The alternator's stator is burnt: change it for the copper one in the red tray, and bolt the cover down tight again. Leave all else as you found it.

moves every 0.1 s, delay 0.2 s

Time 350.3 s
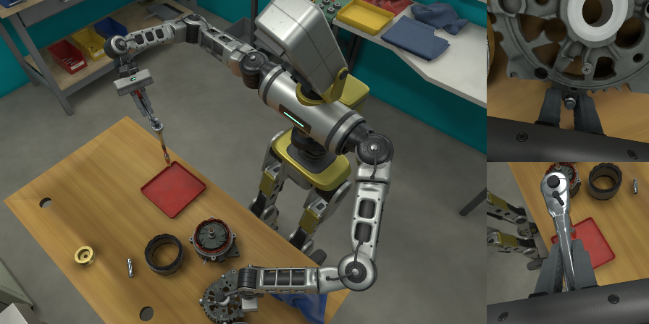C555 R426700440535576446416501446013e458675517 L506791320501600500494500600014e572706316

hold
hold
hold
hold
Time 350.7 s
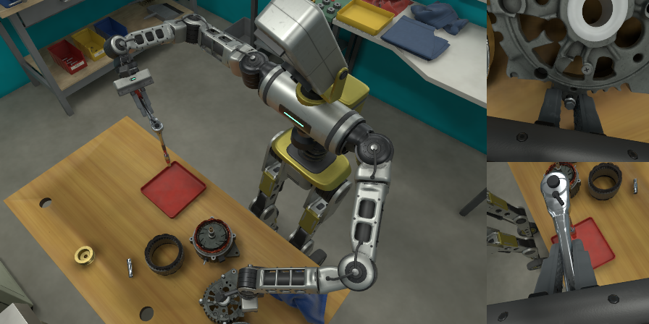C555 R426700440535576446416501446013e458675517 L506791320501600500494500600014e572706316

hold
hold
hold
hold
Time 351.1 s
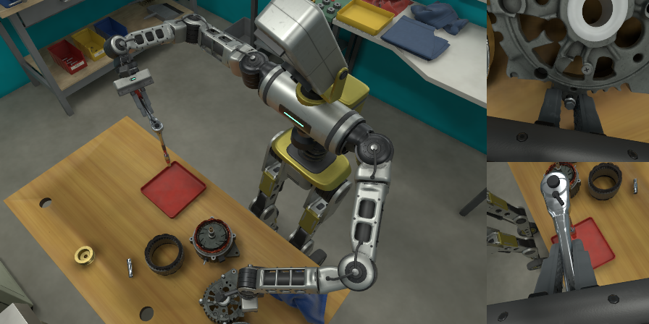C555 R426700440535576446416501446013e458675517 L506791320501600500494500600014e572706316

hold
L500492500501499501500
L500484500
L499474499500499502500
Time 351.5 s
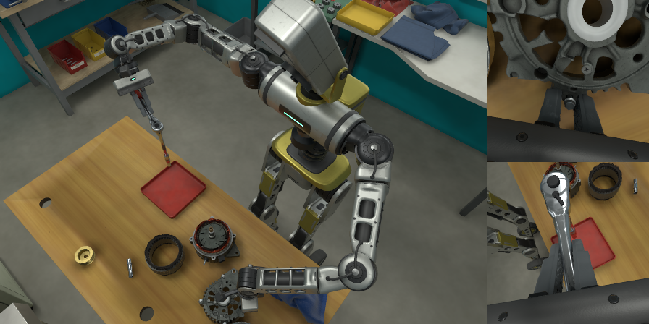C555 R426700440535576446416501446013e458675517 L506791320501600500494500600014e572706316

L499465500
L499455499
L499449500
L499447503
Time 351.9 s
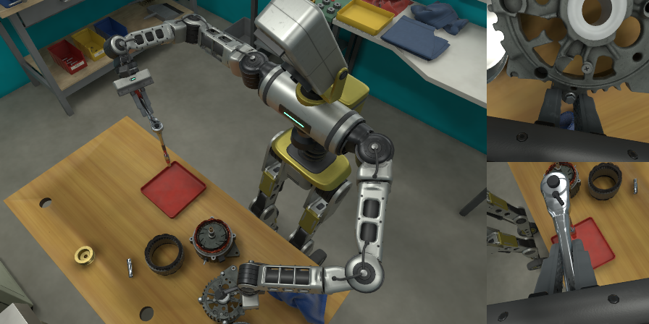C555 R426700439535576446416501446013e458675517 L506779319501600501492499600014e574702314

L497449508e503478494
L496458515e499481496
L495468522500499501500e496488498
L494478528e491493500
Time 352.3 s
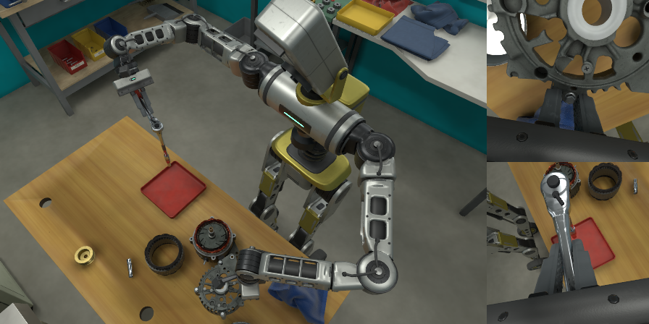C555 R426700439535576446416501446013e458675517 L506757322500600501492499600014e576693311

L492484533500500502500
L491489541500500502500
L490492547
L489495550
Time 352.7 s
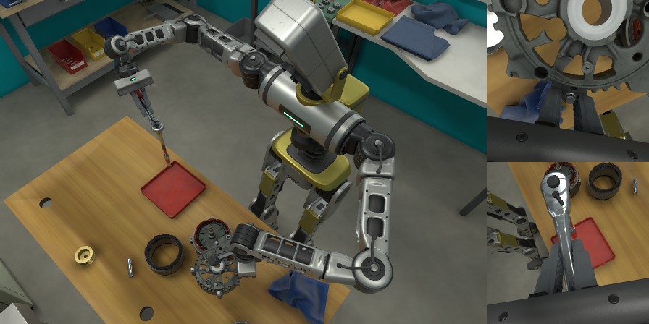C555 R426700440535576446416501446013e458675517 L503749333500600501491499600014e572689311

L489498551
L490500549
L491500544
L493501533
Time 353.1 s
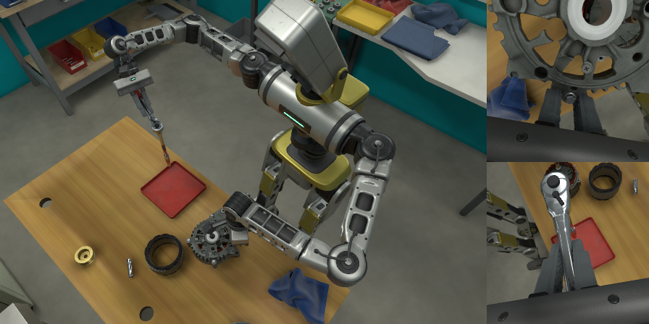C555 R426700440535576446416501446013e458675517 L498748356500600501491499600014e560690315

L495502520
L498500509
hold
L500498500500500502500
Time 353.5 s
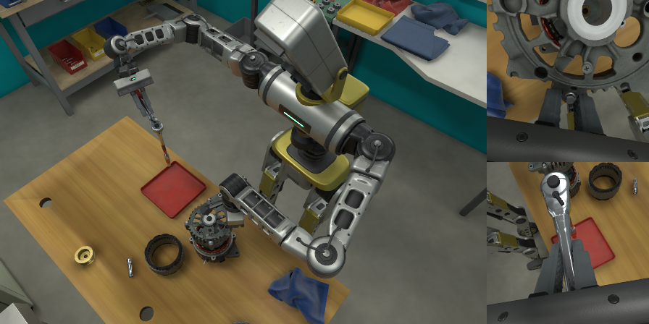C555 R426700440535576446416501446013e458675517 L495749369500600501491499600014e550693320

hold
hold
L499505500499500503500
L499513500
L499519500499500503500
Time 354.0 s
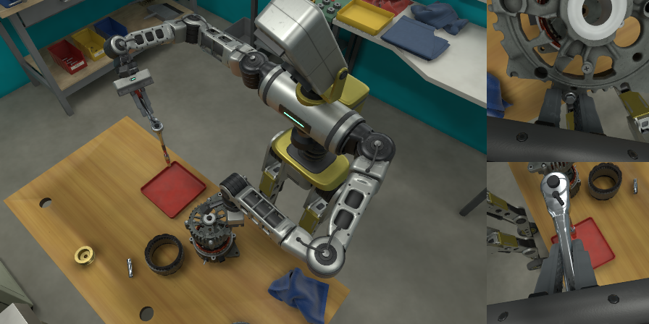C555 R426700440535576446416501446013e458675517 L496749369500600501491499600014e550693321

L499520499
L500517500
L500513500
L499509500
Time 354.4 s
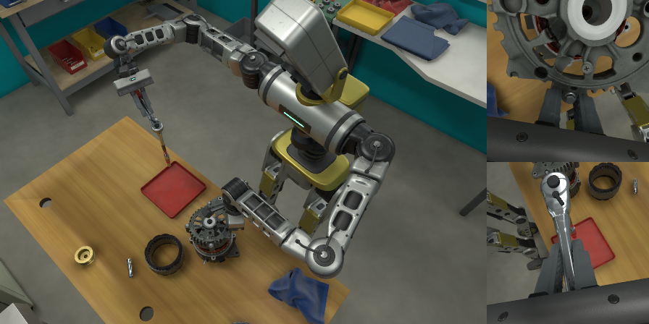C555 R426700440535576446416501446013e458675517 L495757369497600500491500600014e550697321

L500507501
hold
L500499500
hold
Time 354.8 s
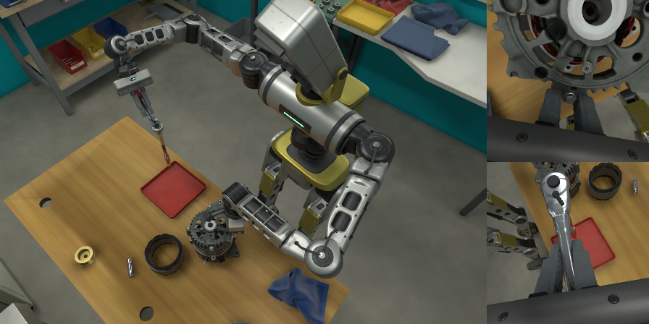C555 R426700440535576446416501446013e458675517 L495762369498600500491500600014e551700322

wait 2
L500502500
L500506500
L500507500
L500505500
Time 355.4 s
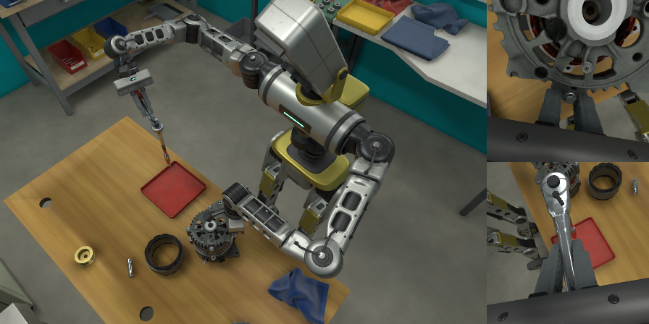C555 R426700440535576446416501446013e458675517 L495763369497600500491500600014e551700322

L500504500
L500503500
L500502500
L500502500
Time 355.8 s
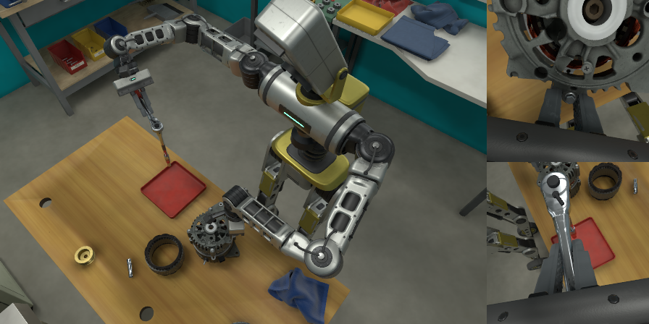C555 R426700440535576446416501446013e458675517 L495766369497600500491500600014e551701323

L500501500
hold
hold
hold
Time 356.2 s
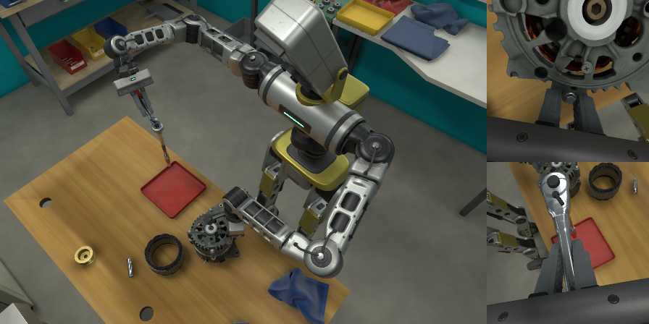C555 R426700440535576446416501446013e458675517 L495768369497600500491500600014e551702323

L500500500
L500503500499501501500
L500505500
L500505500500500501500
L500504500
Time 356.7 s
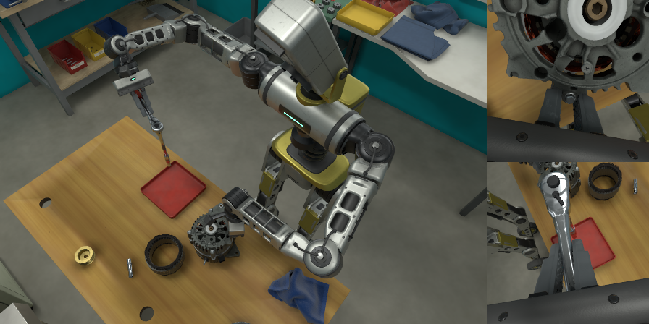C555 R426700440535576446416501446013e458675517 L495769369498600499492500600014e551703323

L500503500
L500501500
hold
hold
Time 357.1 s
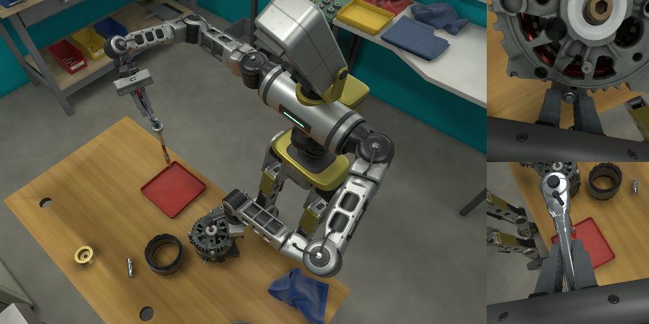C555 R426701440535576446416501446013e458675517 L495772369498600500492500600014e551704324

L500500500
L500501500
L500502500
L500501500
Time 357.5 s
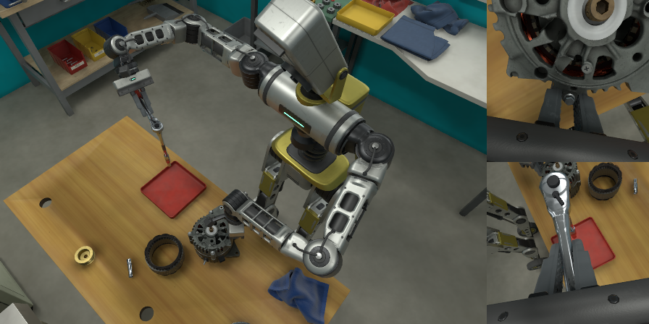C555 R426700440535576446416501446013e458675517 L495772369498600499492500600014e551704324

L500502500
hold
L500501500
hold
hold
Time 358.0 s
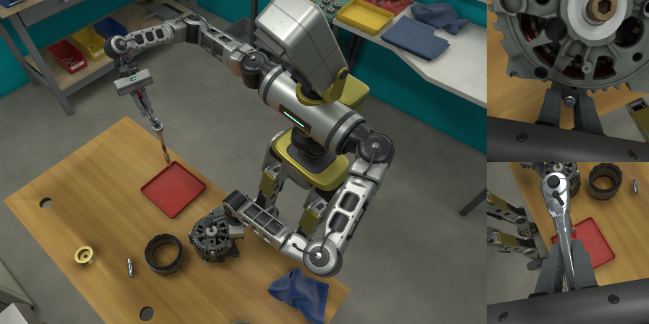C555 R426700440535576446416501446013e458675517 L495773369498600500492500600014e551705324

L500502500500500500520
L500500500
hold
L500499500
L500492500
L500482500
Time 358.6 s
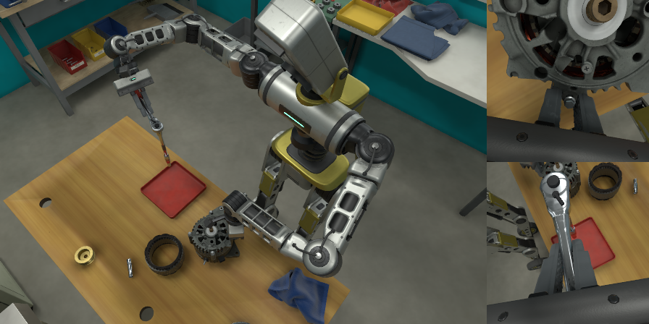C555 R426701440535576446416501446013e458675517 L495773369498600500492500600014e551705324

L501471499
R501498499 L502465498499501501500e500480492
R506499494500499500500 L505462495498504503500
R512499487500497500500 L510460491498507505500
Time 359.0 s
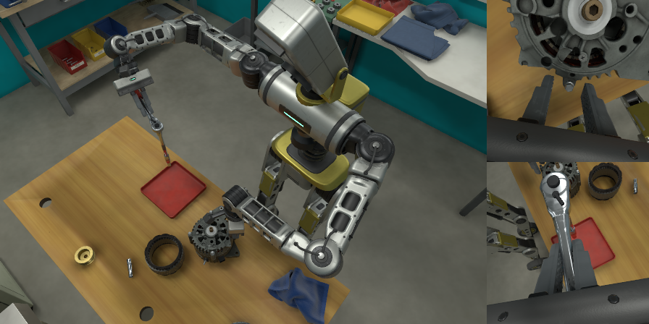C555 R426700440535576446416501446013e458675517 L495764369498600499492500600034e551701323

R521498477500495500500 L514461487498509507500
R527498469499494500500 L515461485497510508500
R531498464499493500500 L515461485496511508500
R533498463499492499500 L514461487496511509500
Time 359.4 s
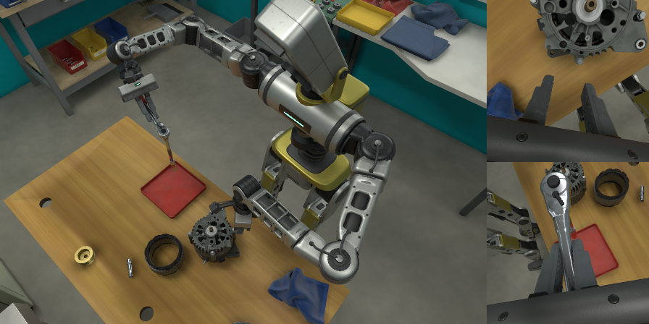C555 R433700432538577448419501442013e457675516 L500747365488599497503503600034e556692317

R533498462500492499500 L512460490496511509500
R533498462500492500500 L508458493496512509500
R533498462499492500500 L504456497496512509500
R533498462499493500500e482503468 L501456500497511509500e512477497
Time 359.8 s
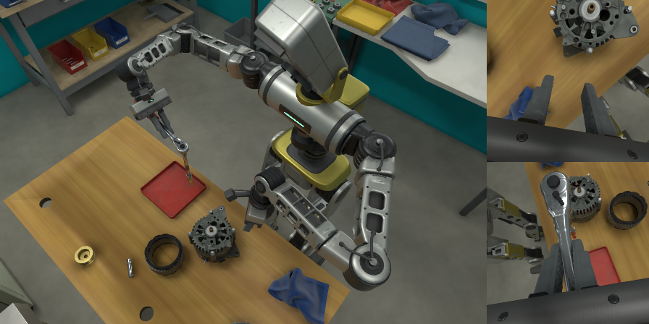C555 R447700416544577453426501433013e450678508 L505729359474596494519511598034e568683311

R533498462499493500500e483502464 L497456504497511509500e507478499
R533499463500492500500e484503460 L494456507496511509500e501478501
R533500463500492499500e486503457 L491456510496511508500
R532500463499493499500 L489458511497511508500
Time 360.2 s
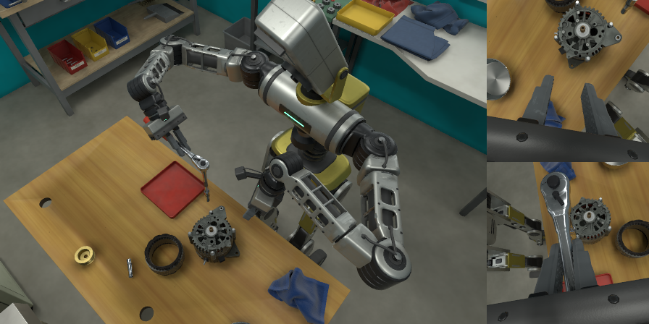C555 R462700399549577458434500425013e442680493 L505710360460591494533520592034e574673310

R529505465499493499500 L486463513497511508500
R525511469499493500500 L483471515497510508500
R517513478499495500500 L478486517497508508500
R509511487500497500500 L475499517498507507500
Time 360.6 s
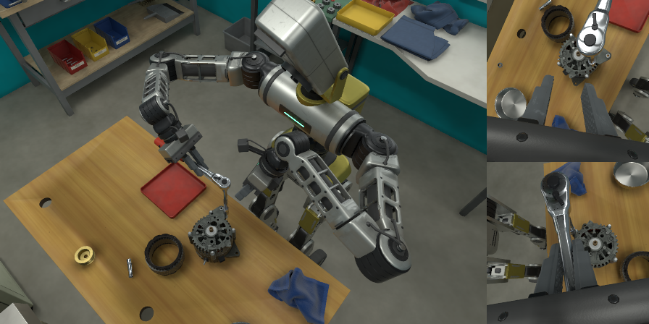C555 R474702385553576463442501418013e437681474 L501694364450586497543529585034e571665311

R504505494 L479505514499505504500
L485506509499503503500
L493504505
hold
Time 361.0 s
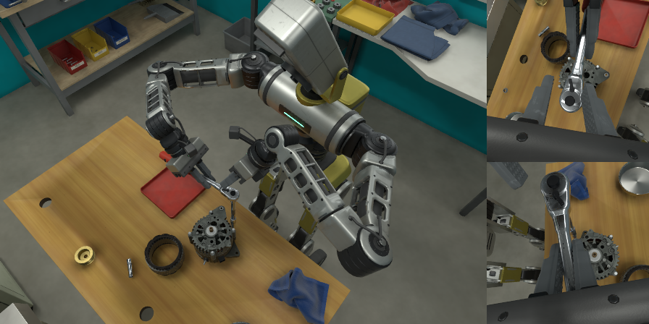C555 R479706378555576466447500415013e437684465 L490692371441581500549536579034e563664314

hold
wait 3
R499499501
hold
hold
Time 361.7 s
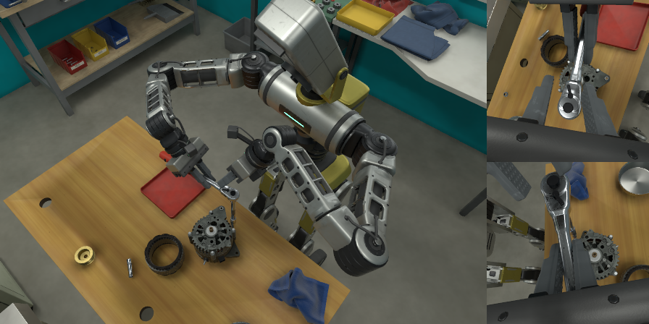C555 R479706378555576466447500415013e437684465 L489692372440580500549537579034e561665314

hold
L498506502
L496512504
L495516506
L495517506
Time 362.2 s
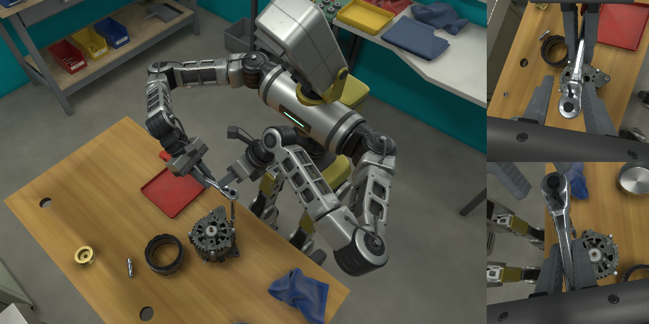C555 R479707378555576466447500416013e437684466 L489693372440580500549537579034e561665314

L497515504
L499511502
L500506501
L500502500
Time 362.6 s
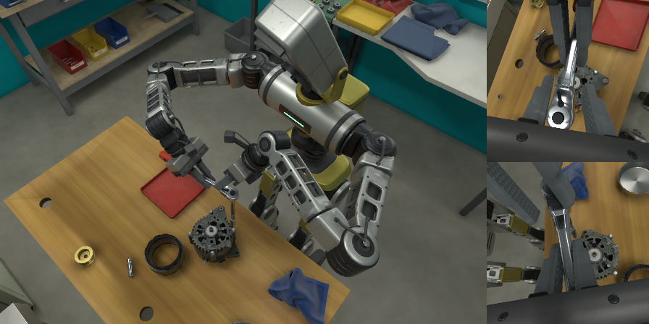C555 R479707378555576466447500416013e437684466 L487700375441580500549537579034e558669315

hold
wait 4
L500499499
hold
L500500500
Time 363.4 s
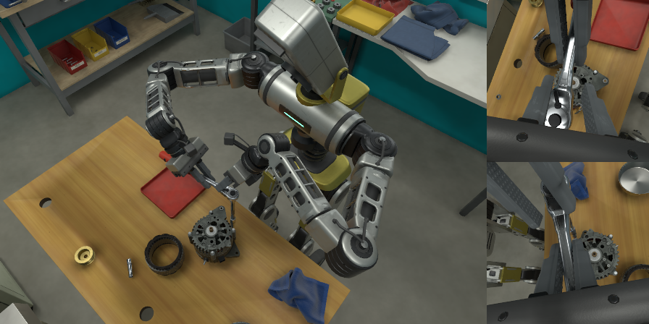C555 R479707378555576466447500415013e437684466 L487702375440580500549537579034e558670315

hold
hold
L501498501500501500494
L501497501
L501497501500500500494
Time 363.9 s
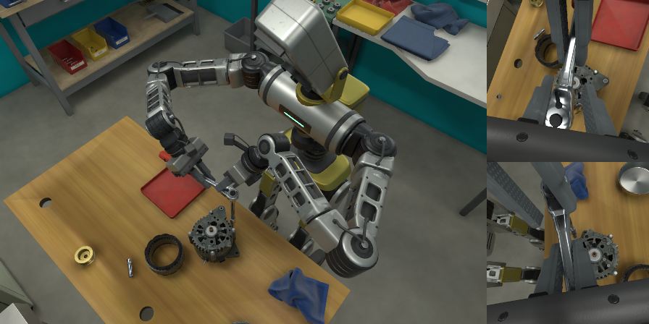C555 R479707378555576466447500415013e437684466 L487702375441580500550537579032e558670315

L501499502
L501500502500500500494
hold
L501500501500500500496
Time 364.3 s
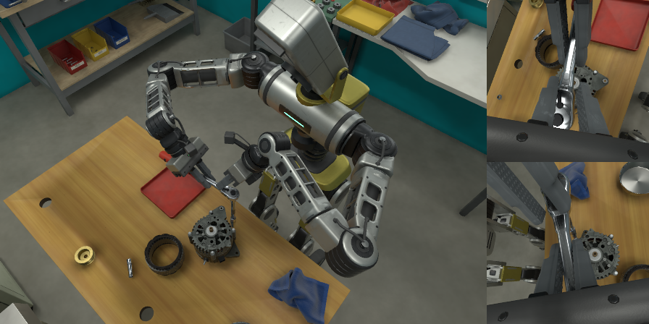C555 R479707378555577466447500415013e437684466 L487701375440580500550537578017e558669315

hold
hold
L500500500500500500521
hold
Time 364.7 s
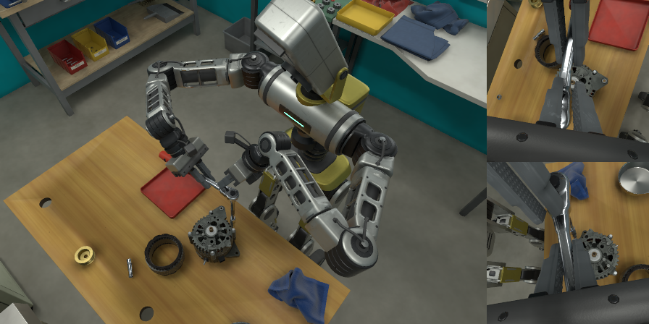C555 R479706378555576466446500416013e437684466 L487701375440580500550537578013e557669315

L500500499
hold
L501498499
L503490497
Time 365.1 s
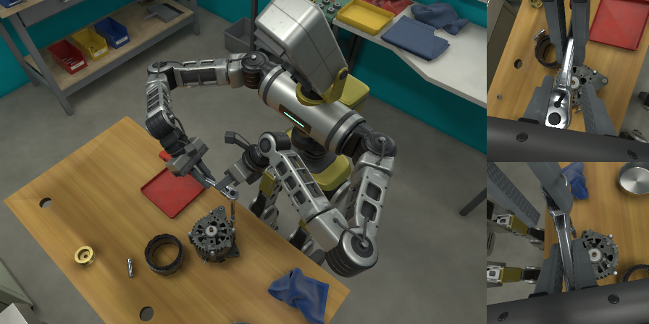C555 R479706378555576466446500416013e437684466 L487701375440580500550537578034e558669315

L506483495
L507481494
L506484495
L503490496
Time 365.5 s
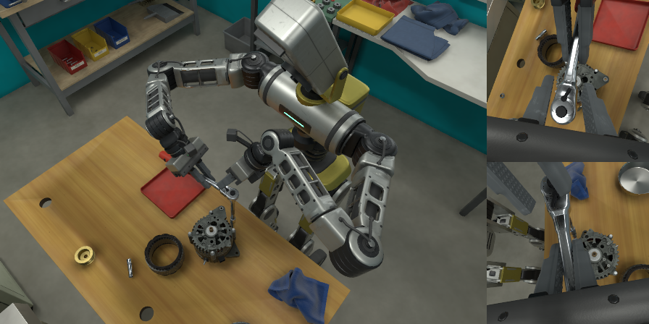C555 R479707378555576466447500416013e437684466 L489696374440580500550537578034e559667314

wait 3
L500500501
hold
L500500501
hold
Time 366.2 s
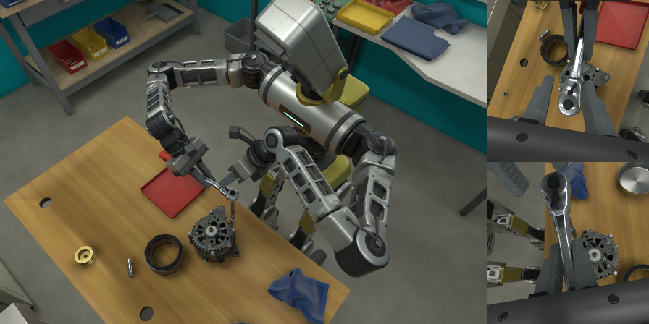C555 R479707378555576466447500416013e437684466 L490692372440580500550537578034e561665314

hold
L500500500501500500492
L502502499502501501500
L505504496505501503500
L508506492508502506500
